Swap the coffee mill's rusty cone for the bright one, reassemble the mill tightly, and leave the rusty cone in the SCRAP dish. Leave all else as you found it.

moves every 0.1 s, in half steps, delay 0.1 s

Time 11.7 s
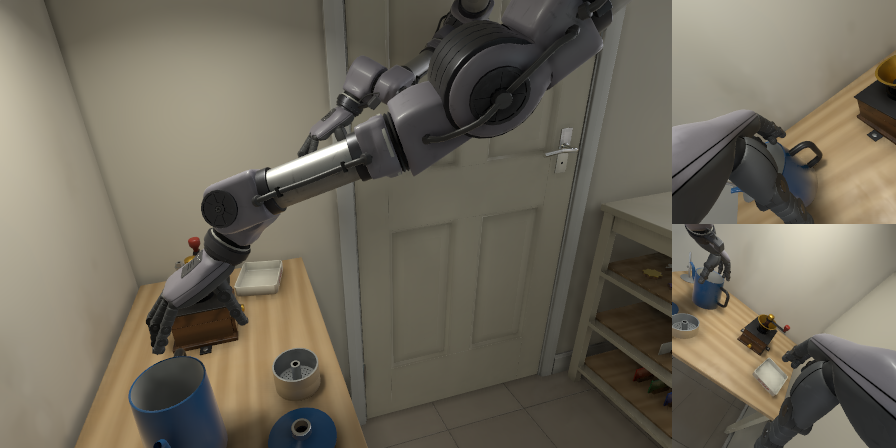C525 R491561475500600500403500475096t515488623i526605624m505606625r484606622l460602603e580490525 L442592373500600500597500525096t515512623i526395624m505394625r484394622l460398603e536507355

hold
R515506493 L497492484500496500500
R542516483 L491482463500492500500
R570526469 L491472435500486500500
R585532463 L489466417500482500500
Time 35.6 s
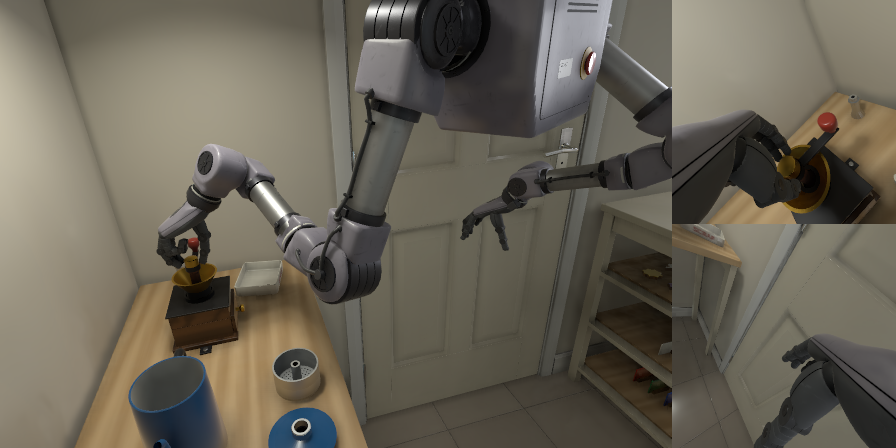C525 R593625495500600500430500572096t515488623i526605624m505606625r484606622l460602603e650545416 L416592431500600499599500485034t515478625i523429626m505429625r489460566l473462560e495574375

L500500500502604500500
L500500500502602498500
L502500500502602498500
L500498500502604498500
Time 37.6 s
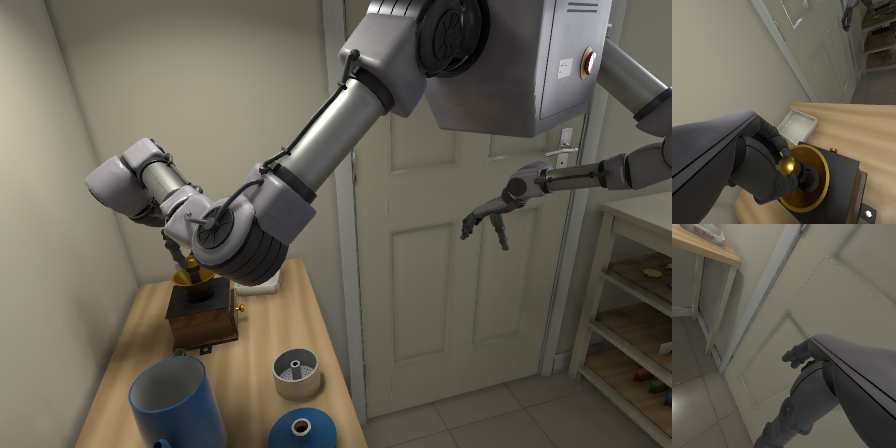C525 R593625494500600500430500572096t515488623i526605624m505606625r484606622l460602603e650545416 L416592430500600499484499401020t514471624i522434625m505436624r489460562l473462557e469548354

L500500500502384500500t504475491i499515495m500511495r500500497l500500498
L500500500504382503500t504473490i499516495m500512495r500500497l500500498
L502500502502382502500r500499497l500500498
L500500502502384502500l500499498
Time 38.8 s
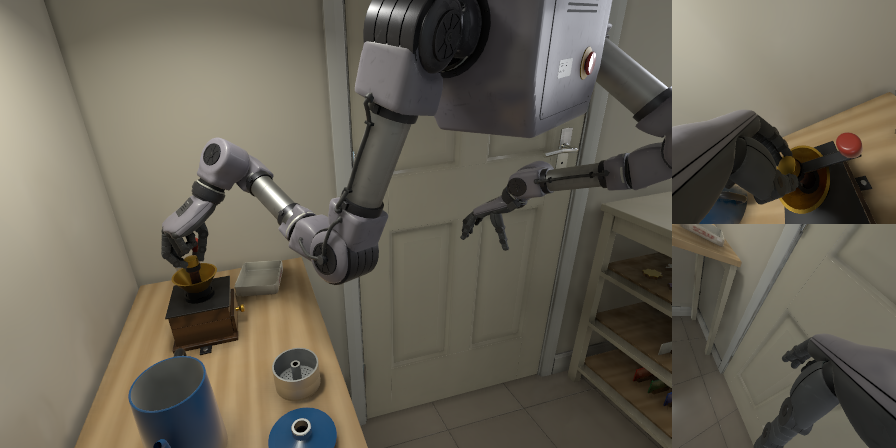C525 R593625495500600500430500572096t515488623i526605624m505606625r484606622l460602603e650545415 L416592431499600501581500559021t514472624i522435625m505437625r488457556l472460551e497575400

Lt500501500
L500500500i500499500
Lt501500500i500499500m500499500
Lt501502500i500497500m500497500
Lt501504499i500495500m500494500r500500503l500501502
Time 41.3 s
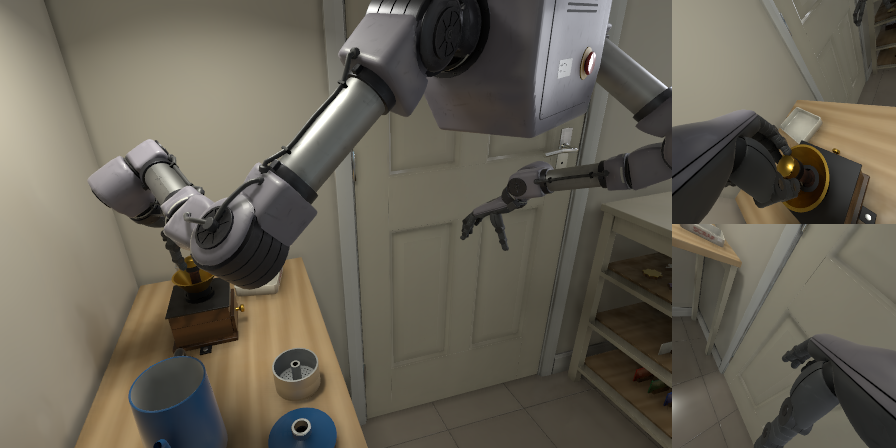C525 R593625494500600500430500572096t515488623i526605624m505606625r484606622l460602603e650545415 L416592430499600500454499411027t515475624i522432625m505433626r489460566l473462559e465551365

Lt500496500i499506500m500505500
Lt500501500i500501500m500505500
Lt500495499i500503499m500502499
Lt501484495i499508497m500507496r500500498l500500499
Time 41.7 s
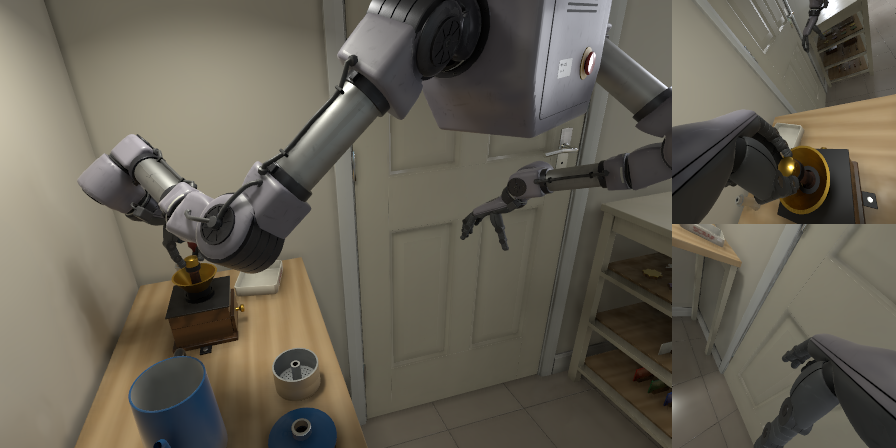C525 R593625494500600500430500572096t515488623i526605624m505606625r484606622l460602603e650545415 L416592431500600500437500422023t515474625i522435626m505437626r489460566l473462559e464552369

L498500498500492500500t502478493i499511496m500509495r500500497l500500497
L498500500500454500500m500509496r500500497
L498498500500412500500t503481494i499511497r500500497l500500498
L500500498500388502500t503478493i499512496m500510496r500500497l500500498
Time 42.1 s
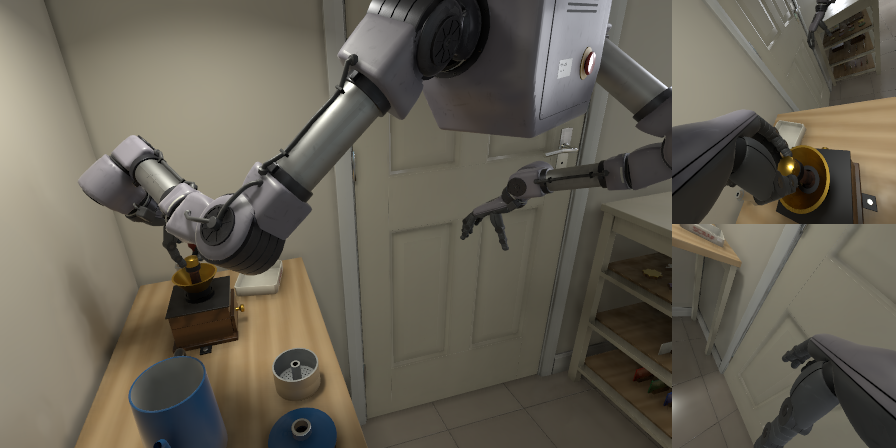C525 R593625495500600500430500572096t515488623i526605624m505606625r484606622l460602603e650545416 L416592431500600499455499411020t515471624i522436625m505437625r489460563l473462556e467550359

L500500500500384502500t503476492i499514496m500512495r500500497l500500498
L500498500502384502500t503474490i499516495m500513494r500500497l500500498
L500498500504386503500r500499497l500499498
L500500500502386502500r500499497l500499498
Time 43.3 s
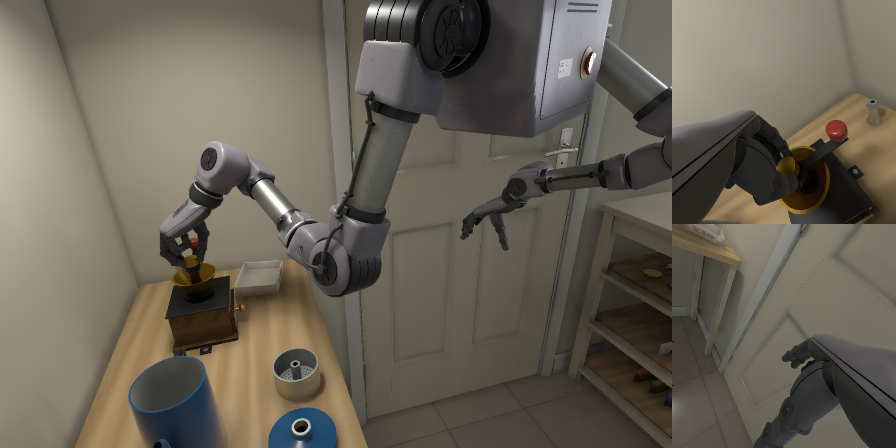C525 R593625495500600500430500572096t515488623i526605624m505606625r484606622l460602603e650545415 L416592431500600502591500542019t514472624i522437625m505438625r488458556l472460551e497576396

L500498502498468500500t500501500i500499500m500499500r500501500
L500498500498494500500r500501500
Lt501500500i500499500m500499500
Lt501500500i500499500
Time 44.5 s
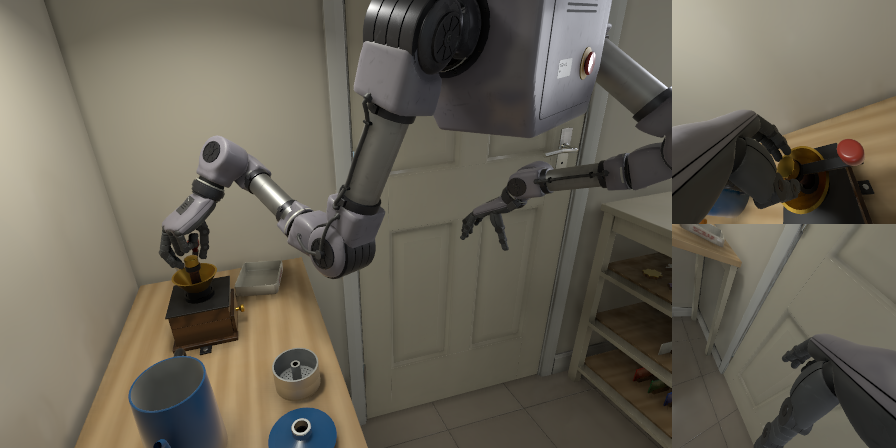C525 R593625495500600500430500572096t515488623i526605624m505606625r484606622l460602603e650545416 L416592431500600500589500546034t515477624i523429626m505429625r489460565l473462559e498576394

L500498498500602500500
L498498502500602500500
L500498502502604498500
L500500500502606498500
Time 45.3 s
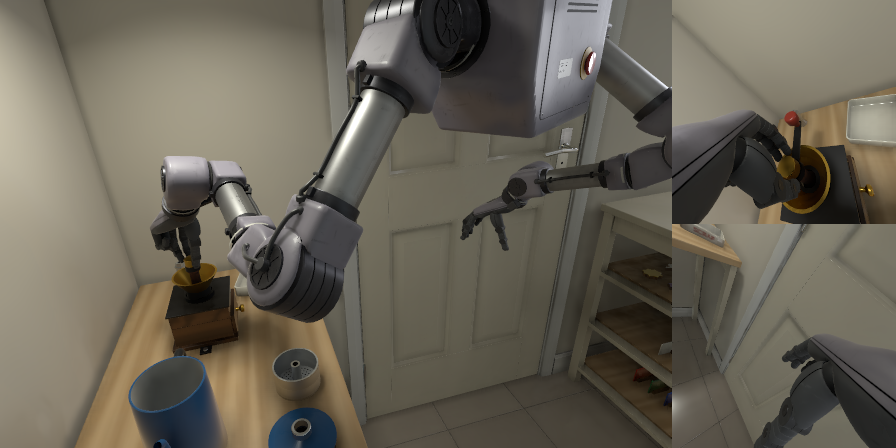C525 R593625494500600500430500572096t515488623i526605624m505606625r484606622l460602603e651545416 L416592431500600499556499417034t515477624i523429626m505429625r489460566l473462559e478552347

L498498500502602498500
L498496500502602498500
L500496502500602498500t500499500i500502500m500502500
L500498502500604498500t500496500i499506500m500505500
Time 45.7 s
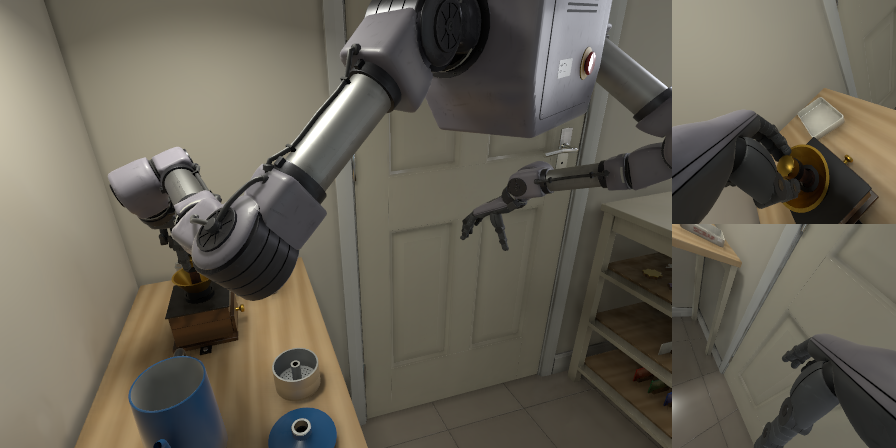C525 R593625494500600500430500572096t515488623i526605624m505606625r484606622l460602603e650545415 L416592430499600499488499401034t515477624i523429626m505429625r489460566l473462559e468548354

L502498502500598498500t500496500
L502498502500564498500t500496500i499506500m500505500
Lt500496500i499506500m500505500
Lt500501500i500501500m500505500
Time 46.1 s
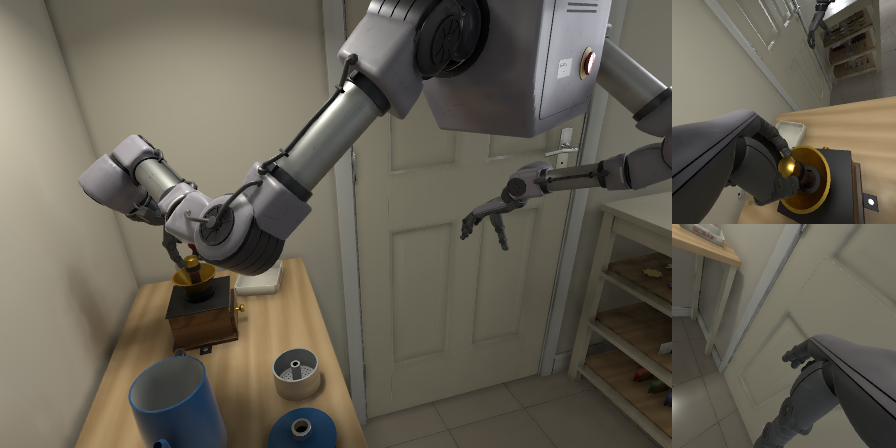C525 R593625495500600500430500572096t515488623i526605624m505606625r484606622l460602603e650545415 L416592431499600500438500422024t515474624i522435626m505435625r489460566l473462559e464552369

Lm500502500
Lt501489498i499508498m500504498r500500499
L500498498500494500500t502480494i499512496m500508496r500500497l500500497
L498500498500456500500t502482495
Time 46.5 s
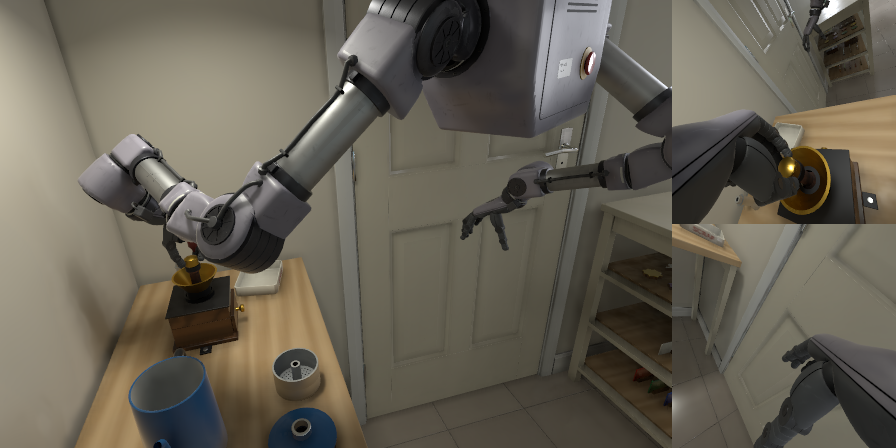C525 R593625494500600500430500572096t515488623i526605624m505606625r484606622l460602603e650545415 L416592431500600500438500422022t515473624i522436626m505437625r489460566l473462559e464552369

L498500498500412500500t503480494i499512496m500509496r500500497
L500500498500388500500t503478493i499514496m500509496r500500497l500500498
L500500498500382500500t503476492i499516495m500511495l500500498
L500498500502382502500t504474490i499517494m500512494r500500497l500500498
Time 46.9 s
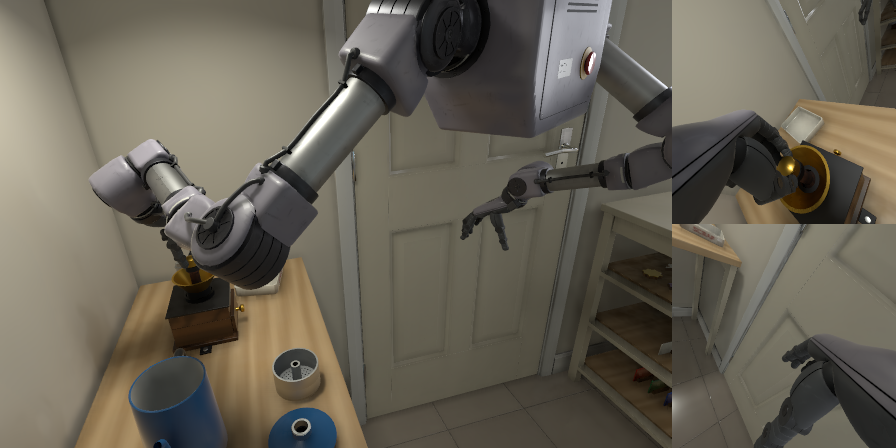C525 R593625494500600500430500572096t515488623i526605624m505606625r484606622l460602603e650545416 L416592431500600499494499400020t514471624i522436626m505437625r489460561l473462555e471548349

L502498500502384502500m500512495l500499498
L502498500502384502500r500499497l500499498
L500498500502382502500l500499498
L500498500500382502500
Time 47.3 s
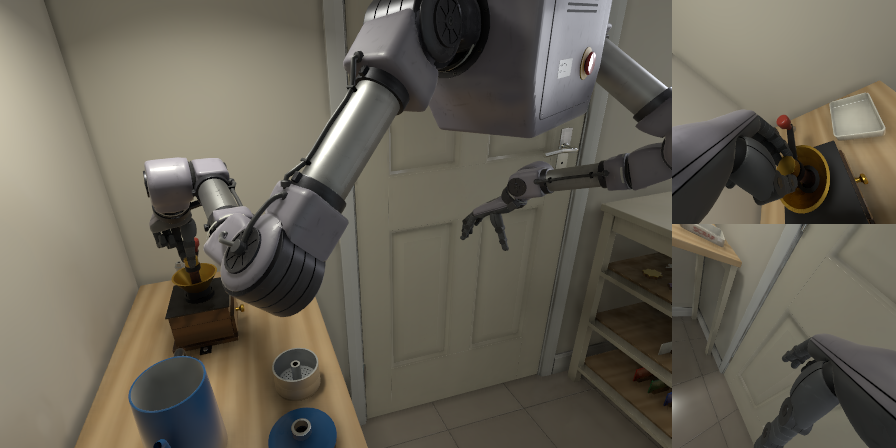C525 R593625494500600500430500572096t515488623i526605624m505606625r484606622l460602603e650545415 L416592431501600500569499427019t514471624i522436626m505438625r488459558l473461553e484560352

L500498502500380502500r500499498l500499499
L500498502498380502500
L502498500498380502500
L502498502498382500500
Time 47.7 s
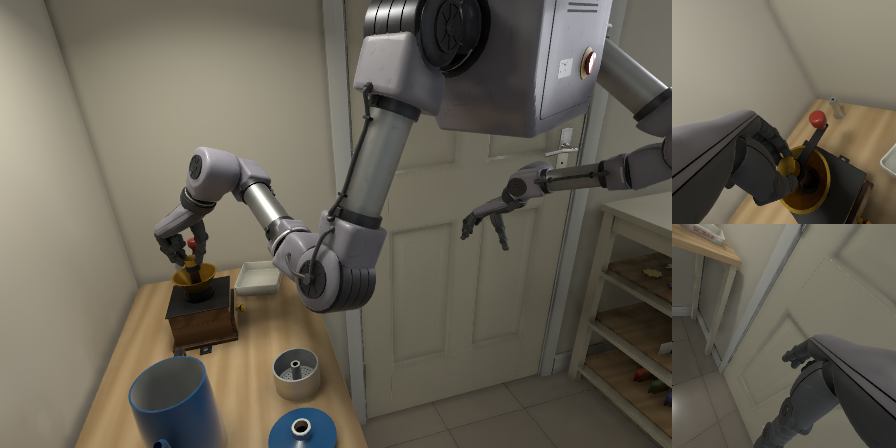C525 R593625494500600500430500572096t515488623i526605624m505606625r484606622l460602603e650545415 L416592431500600501600500503019t514472624i522436625m505438625r488458556l472461552e497576384

L502498502498390500500t504480493i499513496m500508496r500499500l500499499
L502498502498428502500t501493499i500504499m500503499l500500499
L500498502498470502500t500501500i500499500m500499500r500501500l500501500
Lr500501500l500501501
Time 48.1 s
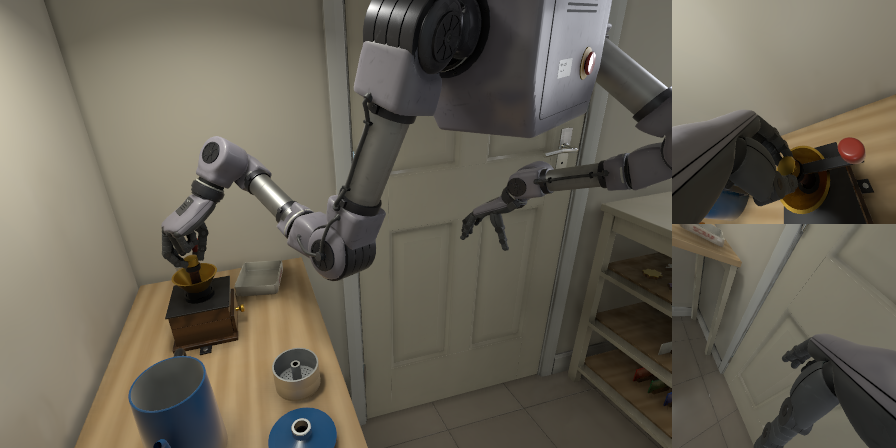C525 R593625495500600500430500572096t515488623i526605624m505606625r484606622l460602603e650545415 L416592431499600500580500560021t513472624i522436626m505437625r488457556l472460551e497575400

Li500499500
Lt501500500m500499500
Lt501502500i500497500m500497500
Lt501505500i501494500m500493500r500501503l500500502
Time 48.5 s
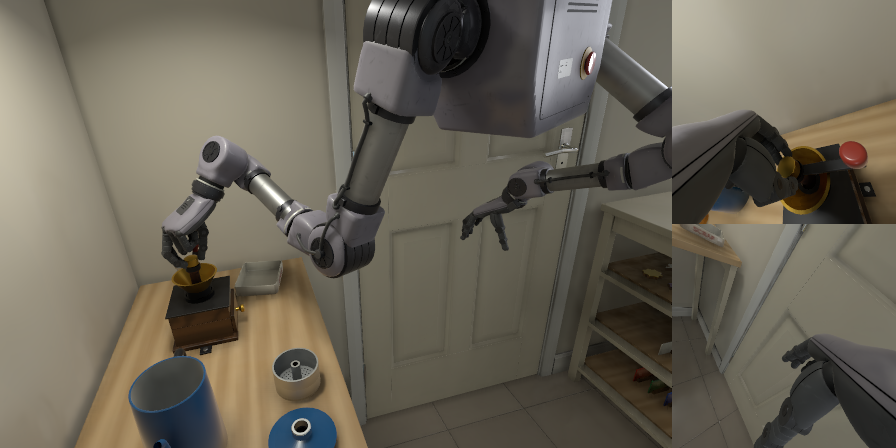C525 R593625494500600500430500572096t515488623i526605624m505606625r484606622l460602603e650545415 L416592431500600500579500561025t514474624i522434626m505435625r488458556l472461552e496575401

Lt501505500m500493500r500501505l500501505
Lt501502500i500497499m500496500r500502506
L502500500500506500500r500501506l500501504
L500500500500540498500t500499500r500500505l500501503
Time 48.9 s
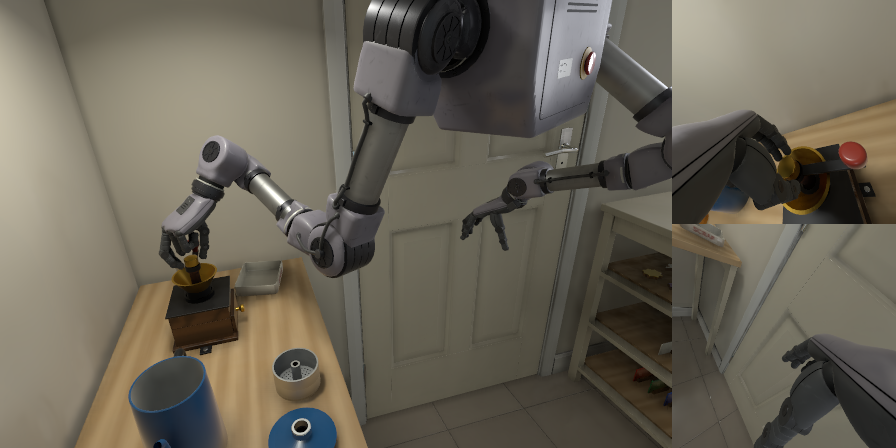C525 R593625494500600500430500572096t515488623i526605624m505606625r484606622l460602603e650545415 L416592431500600500580500560035t515478624i523429625m505429625r489460563l473462557e497575401

L500500498500578498500
L501500496500598500500i500501500
L500500498500604500500l500500501
L500500502500604500500
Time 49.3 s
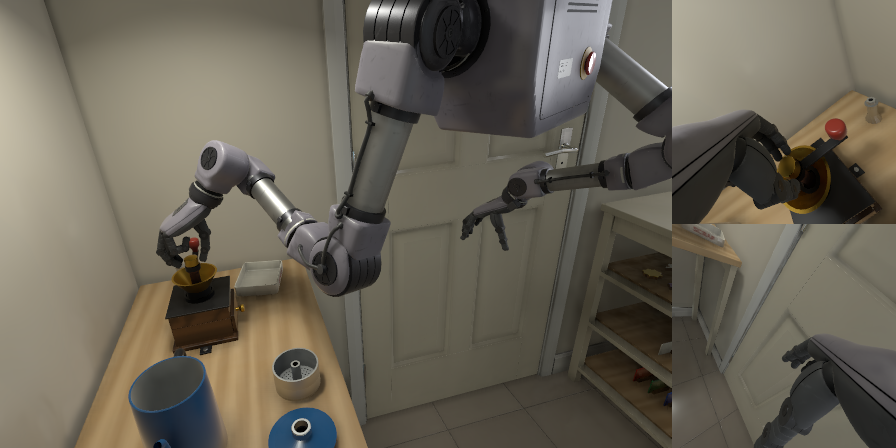C525 R593625494500600500430500572096t515488623i526605624m505606625r484606622l460602603e650545416 L416592431500600499600500503034t515478624i523429625m505429625r489460566l473463559e497575382

L498498502502604500500
L500500500502602500500
L502500500502602498500
L502500500502604498500
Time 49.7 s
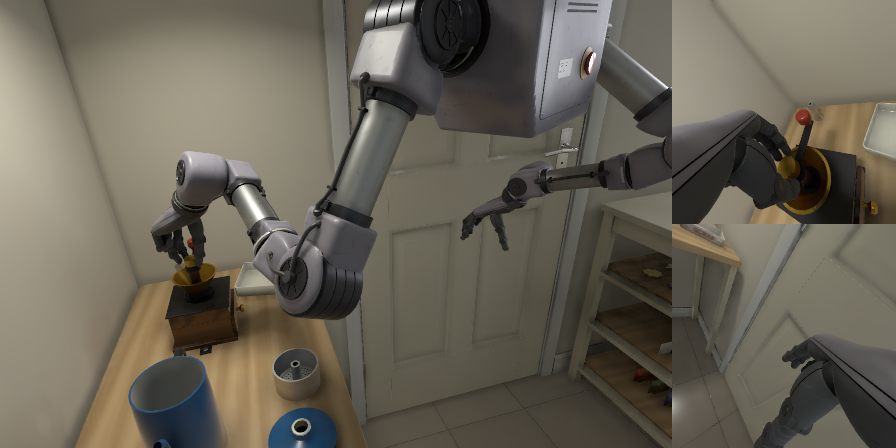C525 R593625494500600500430500572096t515488623i526605624m505606625r484606622l460602603e651545416 L416592431499600499576500435034t515478624i523429625m505429625r489460566l473463560e486562354

L500498500502602498500
L498498498502602498500
L498498500502600498500
L498498500500602498500
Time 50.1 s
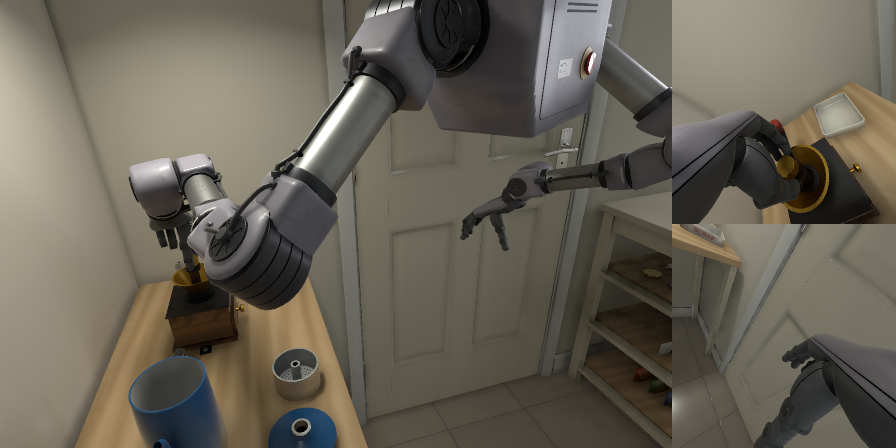C525 R593625494500600500430500572096t515488623i526605624m505606625r484606622l460602603e650545415 L416592430499600499516499401034t515478624i523430625m505429625r489460566l473463560e472547347

L500498502500604498500m500501500
L502498502501606496500t500496500i500503500m500505500
L502496502501598496500
L502496502500566498500i500503500m500505500
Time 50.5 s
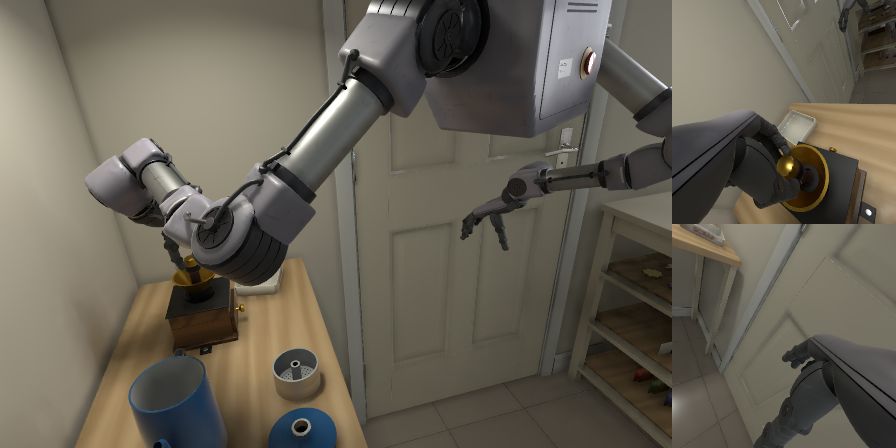C525 R593625494500600500430500572096t515488623i526605624m505606625r484606622l460602603e650545415 L416592431500600500447500415028t515475624i522432625m505433625r489460566l473463560e465551365

Lt500497500i500503500m500505500
L500500498t500501500i500503500m500505500
Lt500502500i500503500m500505500
Li500501500m500500499
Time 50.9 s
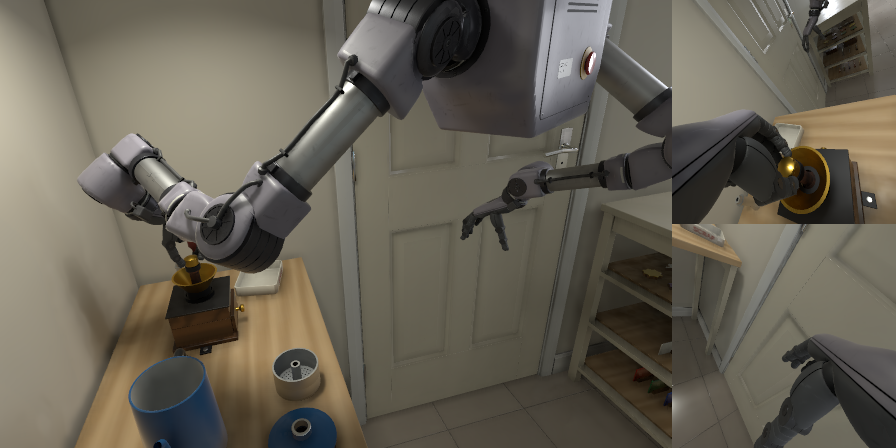C525 R593625494500600500430500572096t515488623i526605624m505606625r484606622l460602603e650545415 L416592431500600500437500422024t515475624i522435625m505437626r489460566l473463560e464552369

L500500500500492500500t501489498i500503499m500505498r500500499l500500499
L498500498500454500500t502478495i499508498m500509496r500500497l500500497
L498500498500412500500t503476493i499510497m500512495
L500500498500390500500t502481494i499509497m500510496r500500497l500500497
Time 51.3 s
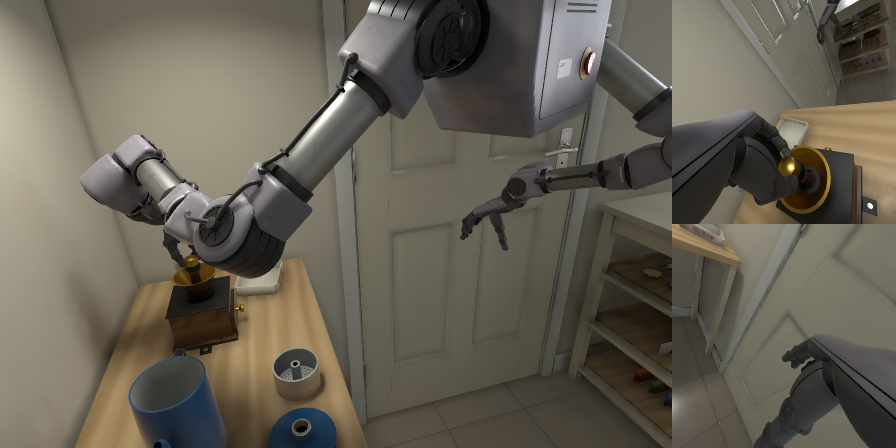C525 R593625494500600500430500572096t515488623i526605624m505606625r484606622l460602603e650545416 L416592431500600499465499406020t515471624i522435625m505437625r489460563l473463557e467550359

L502500500502386502500t502480493i499511496m500512495r500500497l500500498
L502500500502382502500t502477492i499513496m500513494l500500498
L502500502502382502500t503476491r500500497l500500498
L502500502502384502500l500499498
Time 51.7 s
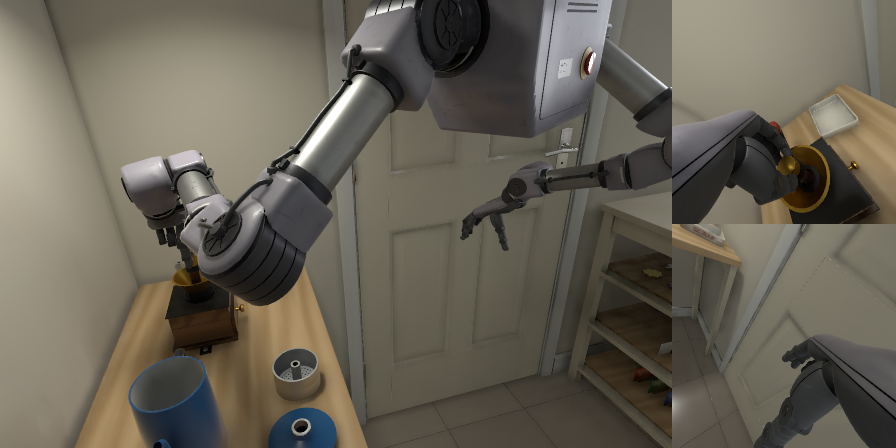C525 R593625494500600500430500572096t515488623i526605624m505606625r484606622l460602603e650545415 L416592431501600499544498410020t514471624i522435625m505438625r489460560l473463554e477551346

L500500502502384502500r500499497l500499498
L500500502502382502500
L500498502500380502500
L500498502498380502500t503475491r500499499l500499499
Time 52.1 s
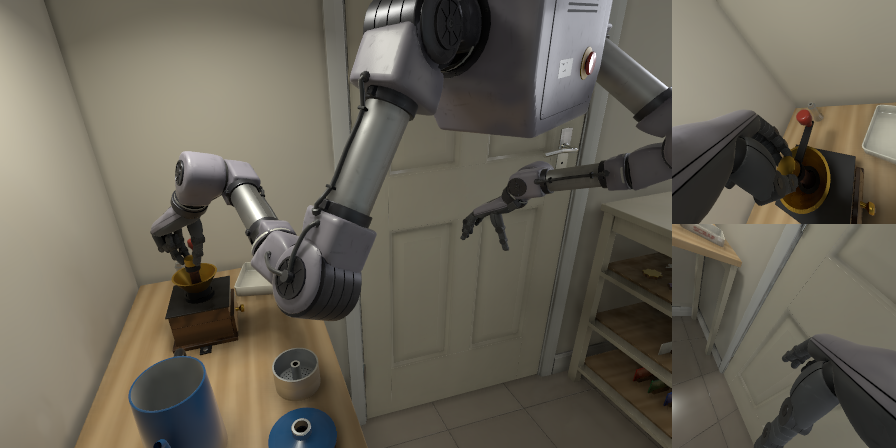C525 R593625494500600500430500572096t515488623i526605624m505606625r484606622l460602603e650545415 L416592431500600501596500472020t515471624i522436625m505438625r488459557l473462553e493571368

L500498502498382502500
L500500502498382500500
L500498502498390500500t502481494i499509497m500509496l500499499
L500498502498428502500t501493498i500503499m500503499l500500499
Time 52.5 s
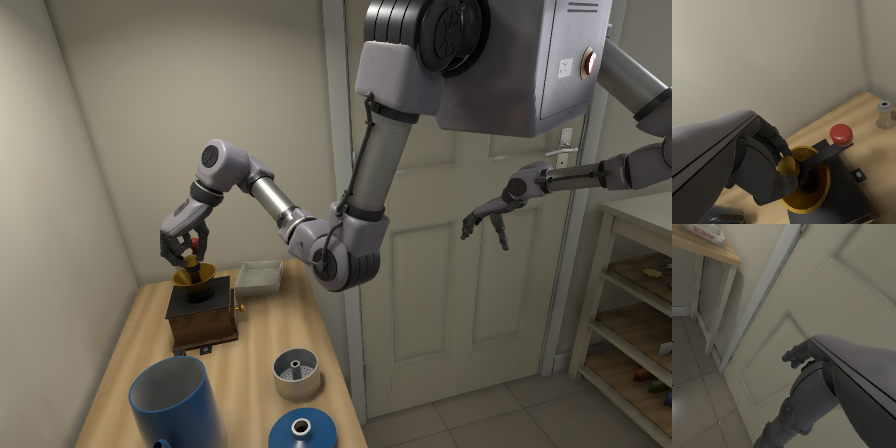C525 R593625494500600500430500572096t515488623i526605624m505606625r484606622l460602603e650545415 L416592431500600501586499550020t514472624i522436625m505438625r488458556l472461552e497576397

L500498502498470502500t501500500i500499500m500499500l500501500
Lt501500500l500501501
Lt501500500i500499500
Lt501500500i500499500m500499500
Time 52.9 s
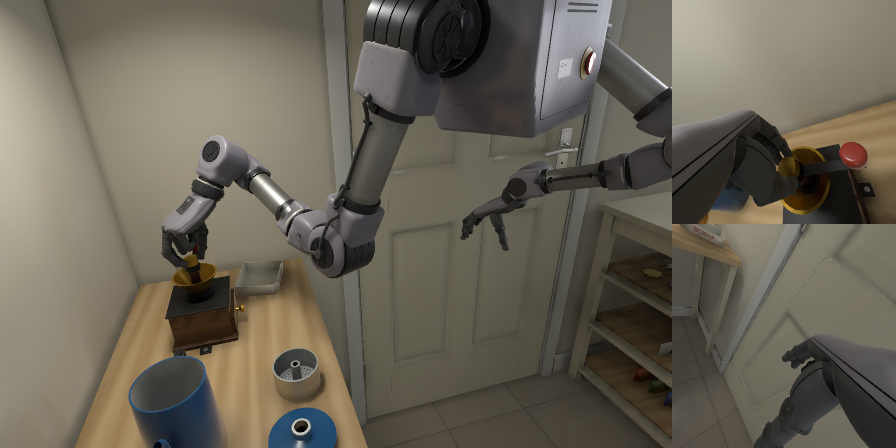C525 R593625494500600500430500572096t515488623i526605624m505606625r484606622l460602603e650545415 L416592431499600500579500561024t514474624i522434625m505436625r488458556l473461552e496575401

Lt501502500i500497500m500497500
Lt501505500i500495500m500493500r500501503l500500502
Lr500501505l500501505
L502500500500506500500t500502500r500502506
L500502500500540498500i500500501m500499500r500501506l500501504
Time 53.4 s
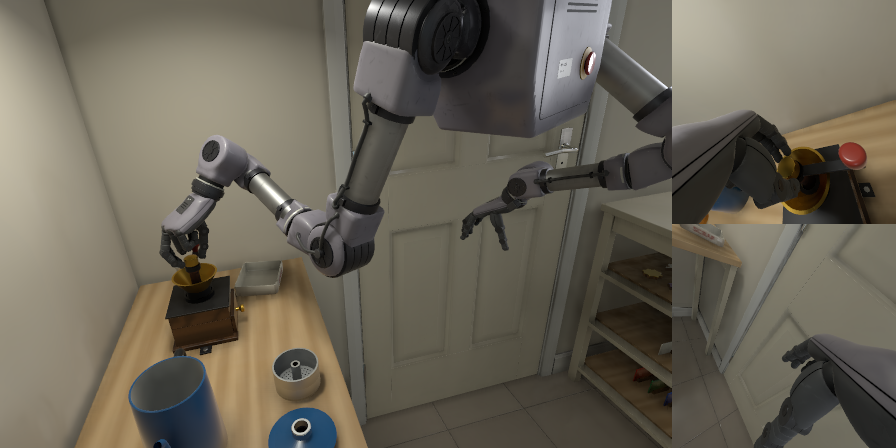C525 R593625494500600500430500572096t515488623i526605624m505606625r484606622l460602603e650545415 L416591431500600500579500561034t515478624i523429625m505429625r488459560l473462555e496575401

L500502498500578498500l500500503
L501500496500598500500r500500503
L500498498500600500500t500499500
L500498502500604500500
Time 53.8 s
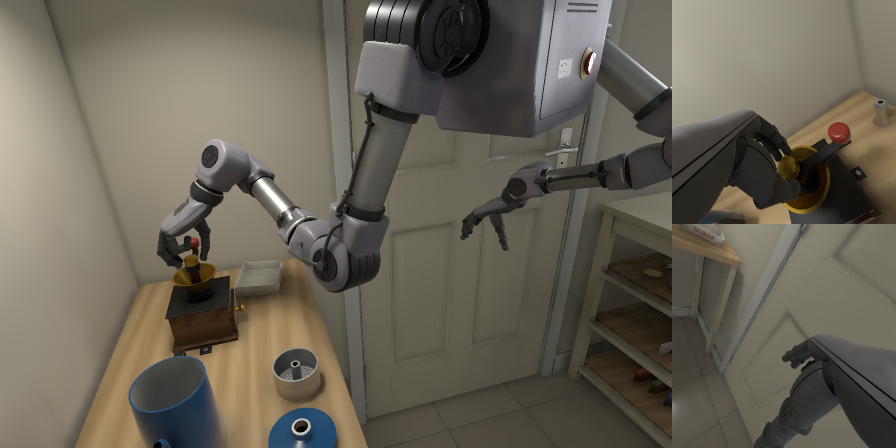C525 R593625494500600500430500572096t515488623i526605624m505606625r484606622l460602603e650545416 L416592431500600500599500513034t515478624i523429626m505429625r489460565l473462559e497575382

L500500500502606500500
L500500500502604500500
L500500500502602498500
L500498502502602498500
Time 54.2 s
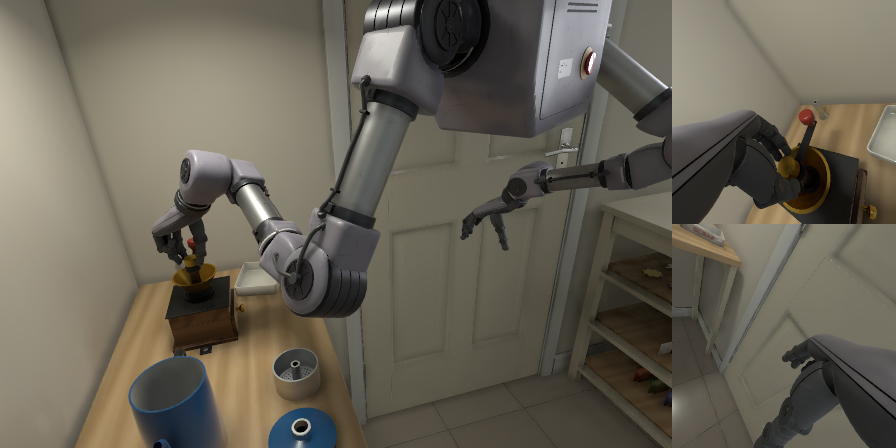C525 R593625494500600500430500572096t515488623i526605624m505606625r484606622l460602603e651545416 L416592431499600499582500443033t515477624i523429626m505429625r489460566l473462559e485562354

L500498500502604498500
L500498498502602498500
L500498500502602498500
L498498502502602498500
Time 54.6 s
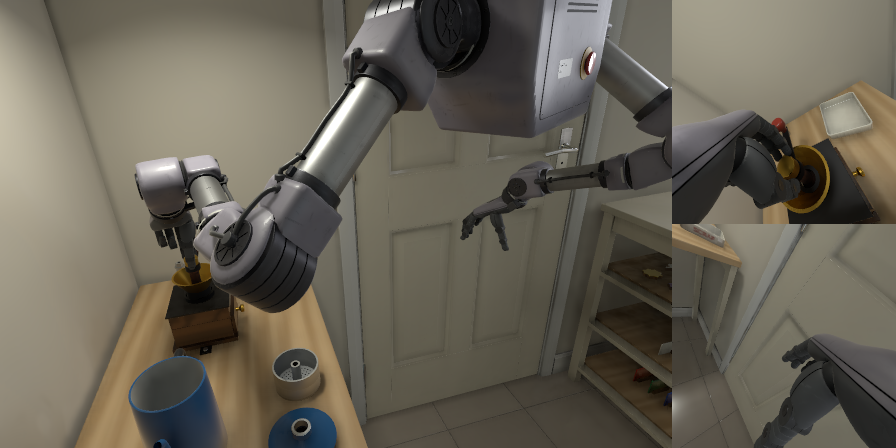C525 R593625494500600500430500572096t515488623i526605624m505606625r484606622l460602603e650545415 L416592430499600499523499403033t515477624i523429626m505429625r489460566l473462559e472547347

L500498502500602498500i500504499m500502500
L500498502500604498500t500496500i499507499m500505500
L502498502500596498500m500505500
L502498502500564498500t500496500i500499500m500505500
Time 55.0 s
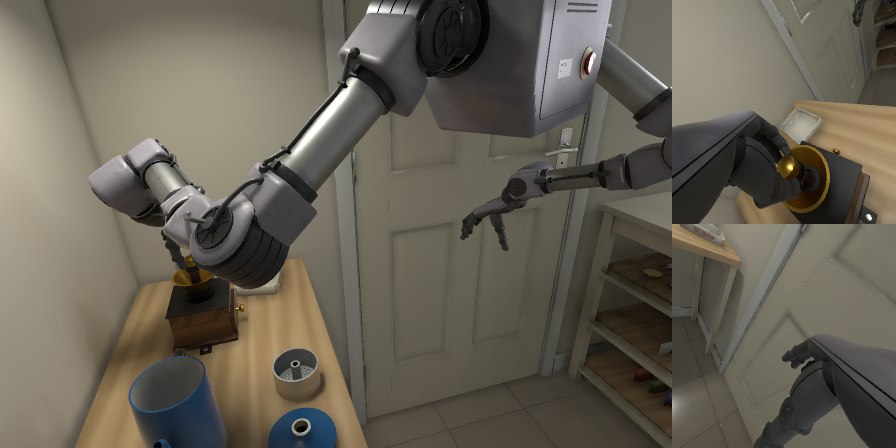C525 R593625494500600500430500572096t515488623i526605624m505606625r484606622l460602603e650545415 L416592431499600500454499411027t515475624i522433625m505432625r489460566l473462559e465551365

Lt500497500i500498500m500505500
Lt500501500m500505500
Lt500501500m500501500
Lt501491498i500504499m500504498r500500499l500500499
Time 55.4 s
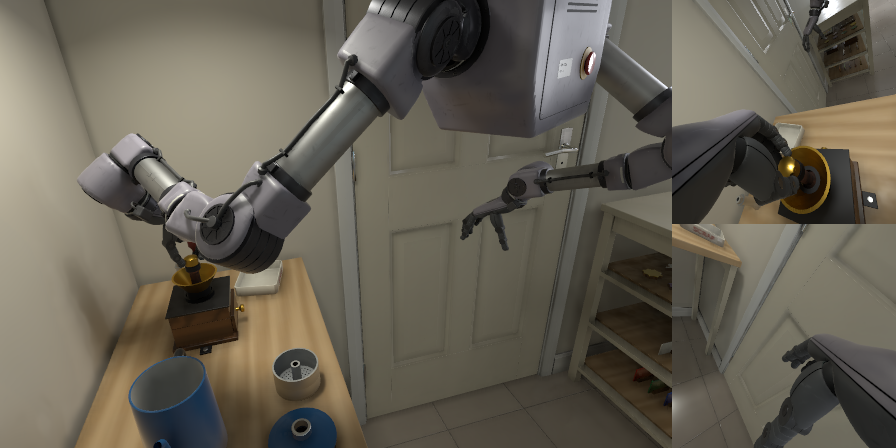C525 R593625494500600500430500572096t515488623i526605624m505606625r484606622l460602603e650545415 L416592431499600500438500422025t515475624i522432625m505437626r489460566l473462559e464552369

L500500498500494498500t502481495i499509498m500508496r500500497l500500497
L500500498500454500500t502476492i499511497m500511495
L500500500500412500500t502482495i499507498m500509496r500500497l500500498
L500500498500390500500r500500497l500500498
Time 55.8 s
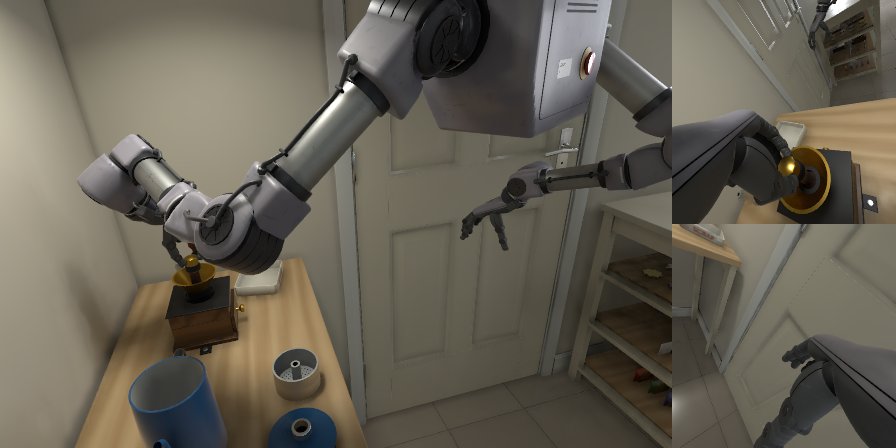C525 R593625495500600500430500572096t515488623i526605624m505606625r484606622l460602603e650545416 L416592431500600499456499410020t515471624i522435625m505437625r489460563l473462556e467550359

L500500500500384500500t503480494i499509498m500510496l500500498
L502500500502382502500t503478492i499511497m500512495r500500497l500500498
L502500502502386502500t503475491i499512496m500513494l500499498
L502500502502384502500r500499497l500499498
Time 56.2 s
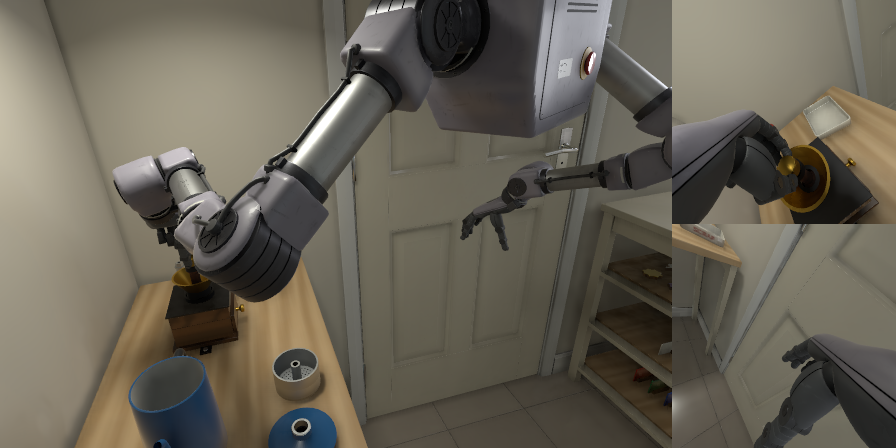C525 R593625494500600500430500572096t515488623i526605624m505606625r484606622l460602603e650545415 L416592430500600499534499406020t515471624i522435625m505437625r489460560l473462554e476550346

L502498502502380502500i499512496l500499498
L502498502502380502500m500512495r500499498l500499498
L500498502500382502500
L500498502498382502500
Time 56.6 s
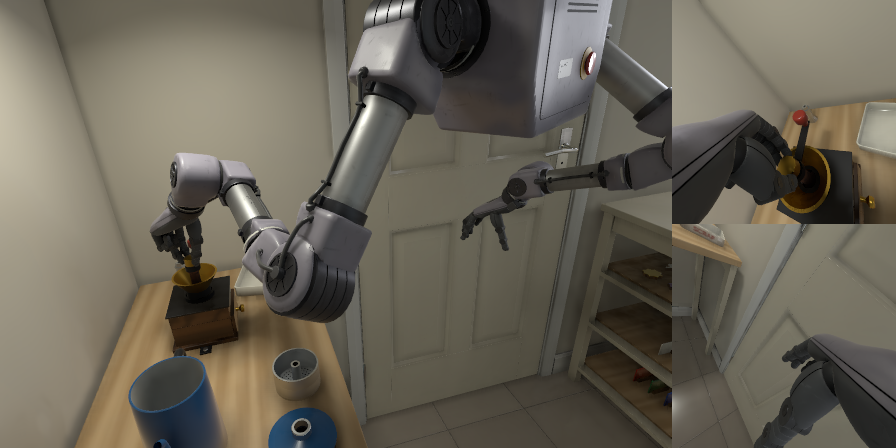C525 R593625494500600500430500572096t515488623i526605624m505606625r484606622l460602603e650545415 L416592430500600501593500462019t514471624i522435625m505438625r488459557l472461551e493571368

L500498502498384500500t504475491r500499499l500499499
L500498502498382500500
L499498504498390502500t503481494i499509497m500509496
L499498504498428502500t501493498i500503499m500503499
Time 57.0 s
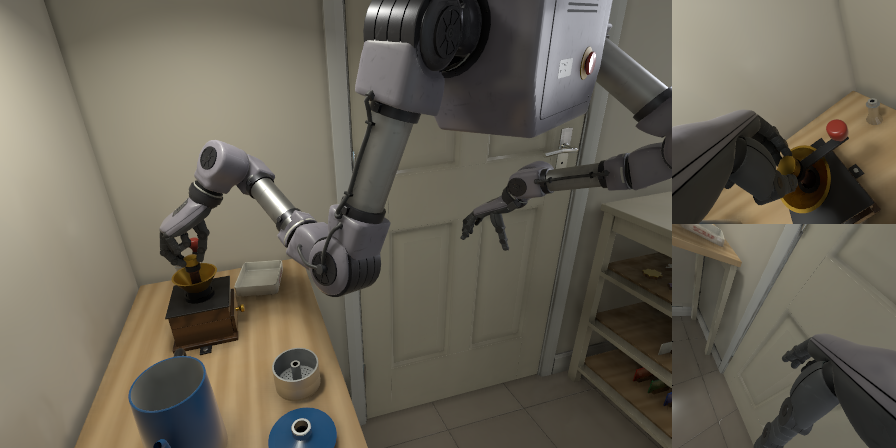C525 R593625494500600500430500572096t515488623i526605624m505606625r484606622l460602603e650545415 L416592430500600501591499542019t514471624i522435625m505438625r488458556l472460550e497576397

L500498502498470500500t500501500i500499500m500499500r500501501l500501501
hold
Lt501500500i500499500
Lt501500500i500499500m500499500
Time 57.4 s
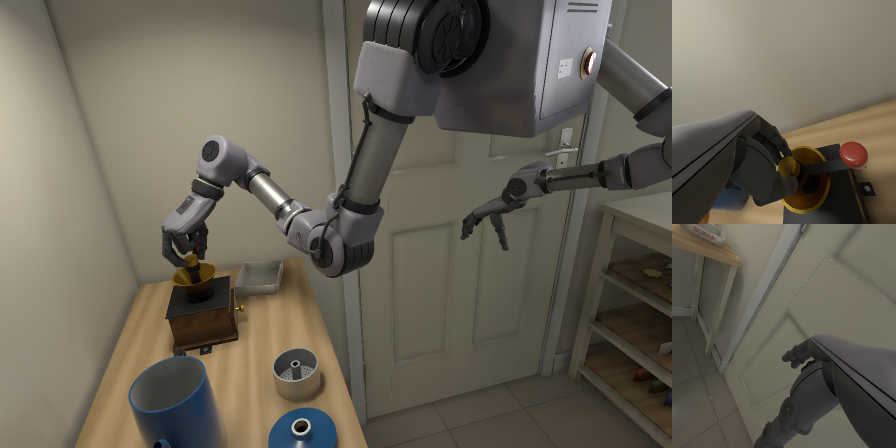C525 R593625494500600500430500572096t515488623i526605624m505606625r484606622l460602603e650545415 L416591431500600500579500561024t513473624i522434625m505436625r488459557l472460551e496575401

Lt501502500i500497500m500497500
Lt501505500i500495500m500493500r500501503l500501502
Lt501504500r500501505l500501504
L500500500500508500500r500501506l500502505
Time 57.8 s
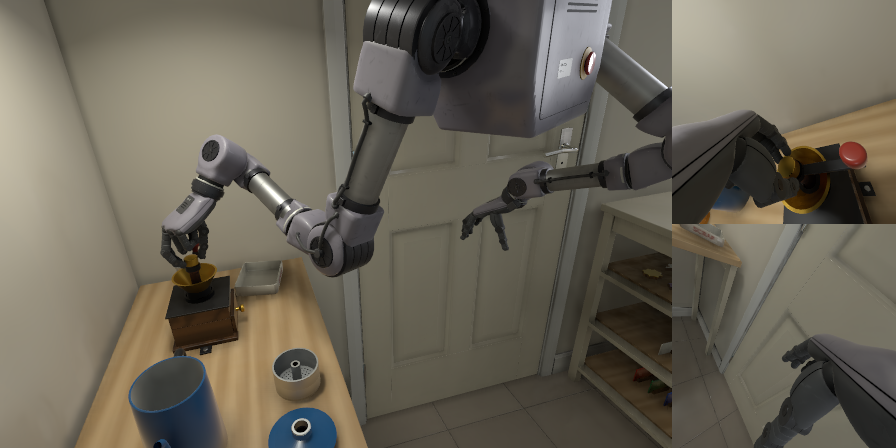C525 R593625494500600500430500572096t515488623i526605624m505606625r484606622l460602603e650545415 L416591431500600500579500561033t515477624i523429625m505430625r489460560l473461553e496575401

L500500500500544500500i500500501m500499500r500500505l500501505
L500500500500582500500r500500504l500501504
L500502498500604500500t500499500i500501500
L500500498502608500500
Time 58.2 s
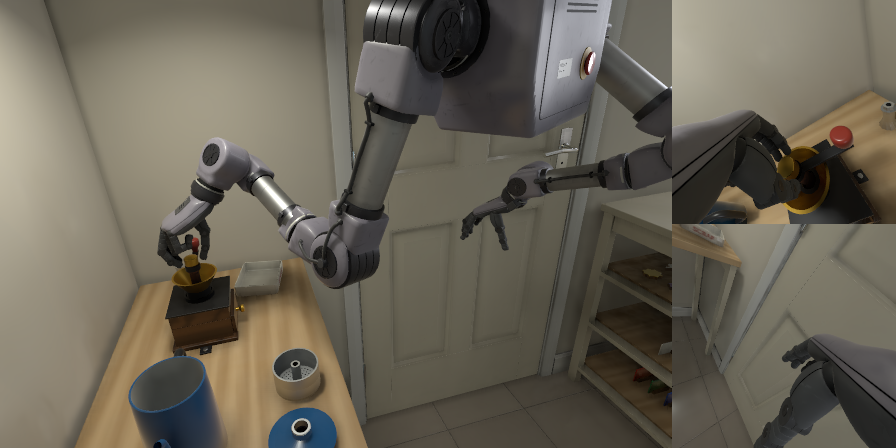C525 R593625494500600500430500572096t515488623i526605624m505606625r484606622l460602603e650545416 L416592431500600499598500518034t515478624i523429626m505429625r489460565l473463559e498576388

L498498500502610500500r500500501
L500498500502608500500
L500500500502608498500
L502500500500612498500
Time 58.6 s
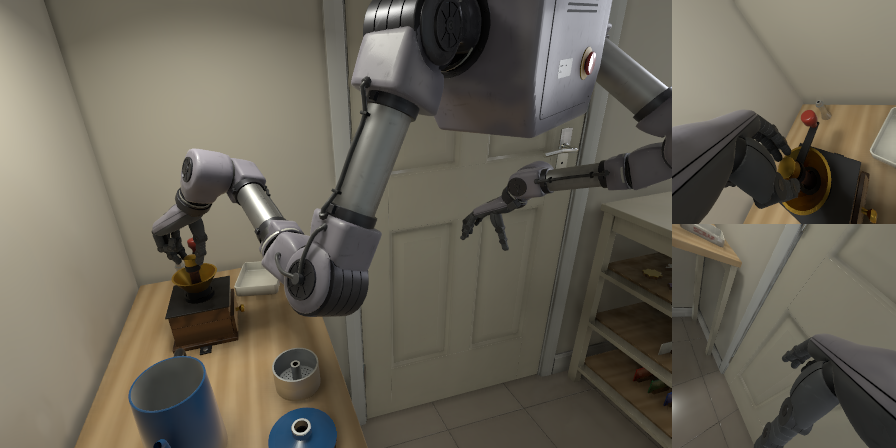C525 R593625494500600500430500572096t515488623i526605624m505606625r484606622l460602603e651545416 L416592431500600499583500445033t515477624i523429625m505429625r489460566l473463559e488565358

L500498500502610498500
L500498500502610498500
L500498500502610498500
L500498500502610498500
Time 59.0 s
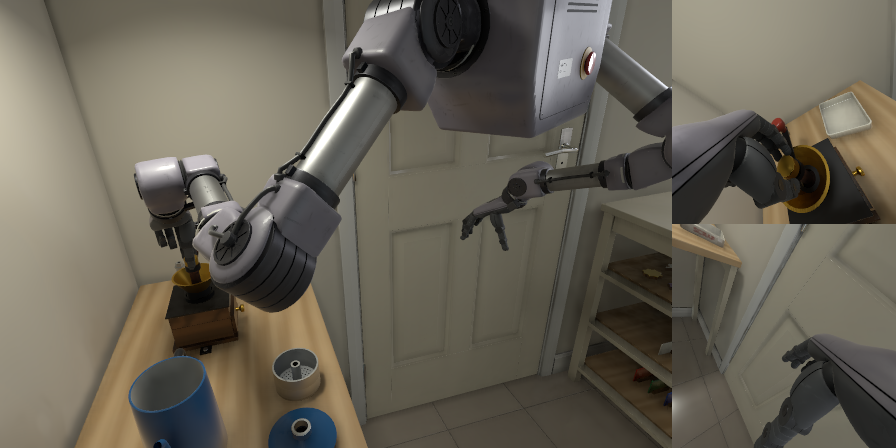C525 R593625494500600500430500572096t515488623i526605624m505606625r484606622l460602603e650545416 L416592431499600499520499402033t515477624i523429625m505429625r489460566l473463559e473548347

L500498502503608496500
L500498502501612496500i500501500m500502500
L500498502500612498500t500496500i500504500m500505500
L502498502500604498500m500505500
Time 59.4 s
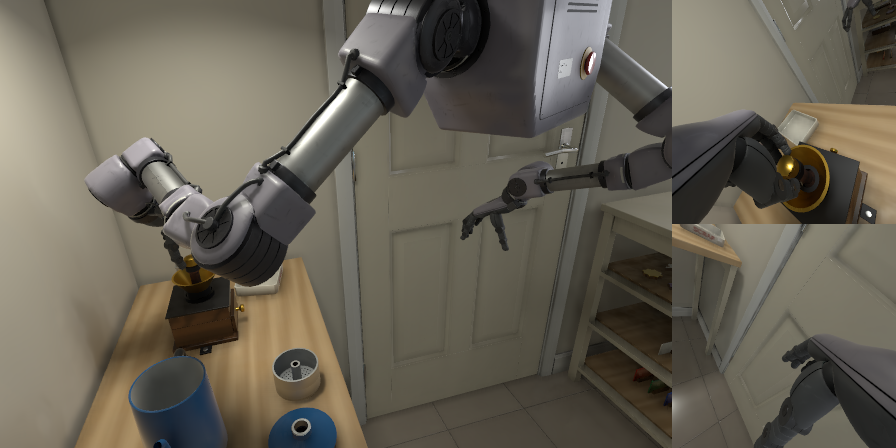C525 R593625494500600500430500572096t515488623i526605624m505606625r484606622l460602603e650545415 L416592431499600500447499415030t515476624i522431625m505431625r489460566l473463559e465551365

L502498502500568498500t500496500i500504500m500505500
Lt500497500i500504500m500505500
L500498498498506500500t500501500i500504500m500505500
Li500499500m500503500
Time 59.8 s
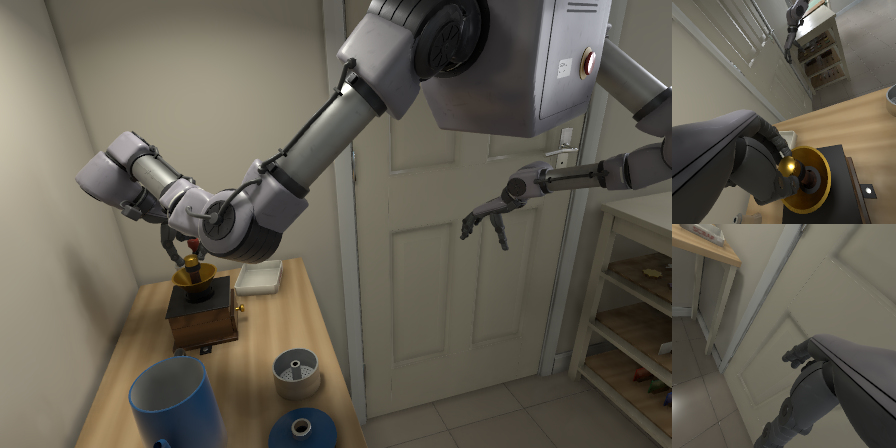C525 R593625494500600500430500572096t515488623i526605624m505606625r484606622l460602603e650545415 L416591431500600500424500435024t515474624i522434625m505436626r489460566l473463559e463552376

Lt501490498i500504499m500504498r500500499
L500500498500492500500t502478494i499509497m500509495r500500497l500500498
L500500498500454500500i499510497
L500500498500412500500t502482494r500500497l500500497
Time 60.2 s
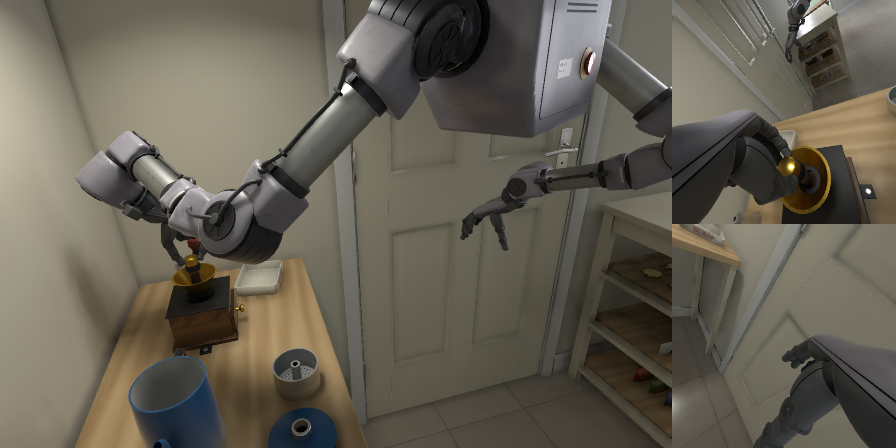C525 R593625495500600500430500572096t515488623i526605624m505606625r484606622l460602603e650545415 L416591431500600500432500426020t515472624i522435625m505438625r489460564l473463558e463552372

L500500498500390500500t503478493i499511497m500511496r500500497
L500500498500386500500t503476492i499513496m500513495l500500498
L500500500502384500500t504474491i499515496m500514494r500500497l500500498
L502500500502384502500l500500498
